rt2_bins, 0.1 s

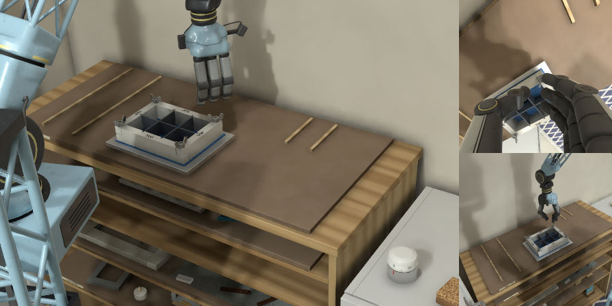R 694 -178 145, -4 -1 -100, -84 -54 3, 19, tips 0 -22 176, 30 20 178, 0 20 178, -30 21 178. Camera -851 -687 1010, 80 25 -54, 25 -97 -6

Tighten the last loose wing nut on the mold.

0 131 136 128 129 127 155 224 128 128 128 128 128 128 128 128 128 128 128 128
